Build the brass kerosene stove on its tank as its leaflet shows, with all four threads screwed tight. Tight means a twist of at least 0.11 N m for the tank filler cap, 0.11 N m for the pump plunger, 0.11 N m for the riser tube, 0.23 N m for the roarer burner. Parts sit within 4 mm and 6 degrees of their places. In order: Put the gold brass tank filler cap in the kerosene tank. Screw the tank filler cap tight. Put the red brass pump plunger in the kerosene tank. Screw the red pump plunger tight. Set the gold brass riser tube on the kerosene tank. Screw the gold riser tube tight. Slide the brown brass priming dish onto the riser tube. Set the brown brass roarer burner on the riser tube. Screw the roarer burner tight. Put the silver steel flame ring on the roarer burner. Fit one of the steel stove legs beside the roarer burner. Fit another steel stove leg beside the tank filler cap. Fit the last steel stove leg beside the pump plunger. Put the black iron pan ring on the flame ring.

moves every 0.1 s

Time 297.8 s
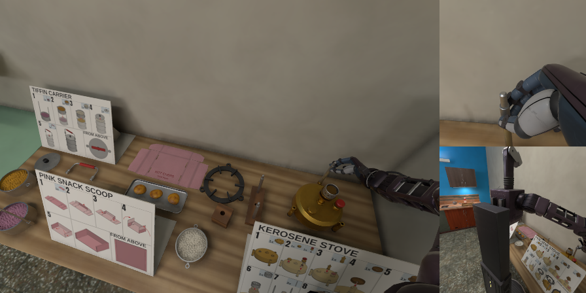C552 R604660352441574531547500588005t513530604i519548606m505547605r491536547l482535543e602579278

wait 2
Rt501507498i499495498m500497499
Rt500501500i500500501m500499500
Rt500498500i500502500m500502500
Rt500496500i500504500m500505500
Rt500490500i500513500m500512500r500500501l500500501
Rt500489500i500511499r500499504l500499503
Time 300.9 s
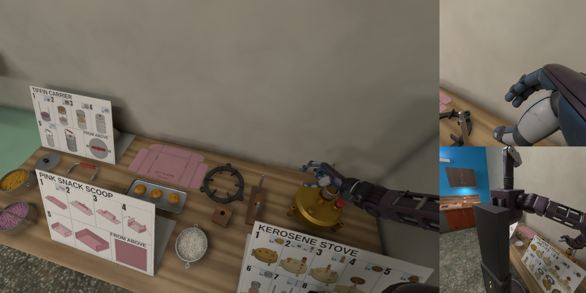C552 R568648335431570518500476597034t512516605i519562606m506563605r492534555l481534549e610571266

R463522488494482498500
R466525490493482498500
R469524491493482498500
R471523491492483498500
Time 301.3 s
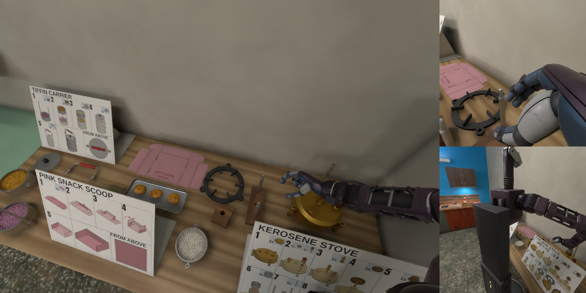C552 R554658329431572493475485596034t512516605i519562606m506563605r492534555l481534549e604576276

R472522491491484499500
R472521491491486499500
R474517492491490499500
R479513492493494499500
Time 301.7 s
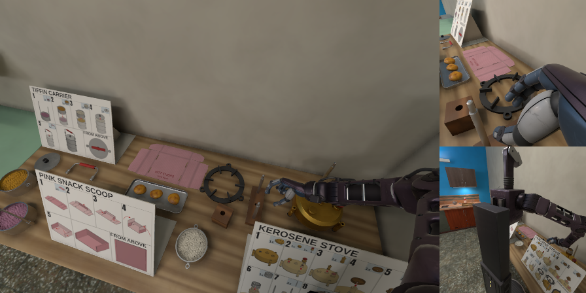C552 R544666325435570472459498591034t512516605i519562606m506563605r492534555l481534549e596580285

R488507495496497500500
hold
R499500499
hold
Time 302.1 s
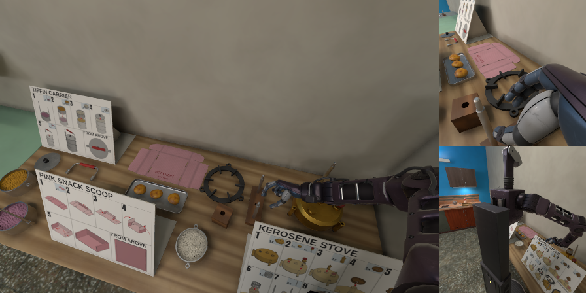C552 R542667324435569469457500590034t512516605i519562606m506563605r492534555l481534549e593581287

R498500499
R493503496
R487506493
R484507491
